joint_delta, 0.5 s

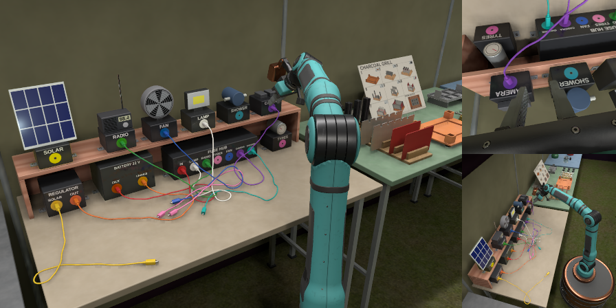R joints 19 5 86 32 59 -52, 816 -158 269, 62 26 -74, -39 92 0, 34. Base. Camera -638 446 819, 86 -25 -45, -28 -96 -1

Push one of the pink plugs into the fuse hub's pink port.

R449438491430662503500 B500500500
